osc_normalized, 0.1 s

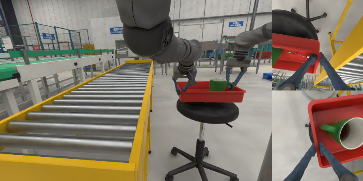R 552 -446 71, 5 14 -99, 35 92 14, 3. L 570 -136 72, 47 -18 -87, 36 93 0, 3. Camera -43 245 304, 93 -20 -30, -23 -97 -5

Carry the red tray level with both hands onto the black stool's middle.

[0.004, -0.015, -0.055, 0.000, 0.000, 0.000, 1.00, 0.004, -0.009, -0.053, 0.000, 0.000, 0.000, 1.00]
